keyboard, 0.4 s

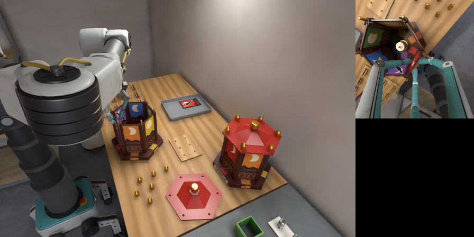R -231 496 616, 2 100 4, -86 4 -52, 22, tips 0 -17 199, 14 10 199, -15 10 198. Camera 674, 1 63 78, 100 -1 0

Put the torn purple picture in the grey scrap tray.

> a1 r34 w23 k1 e19 j1 z11 index -2 -2 0 middle 3 -2 1
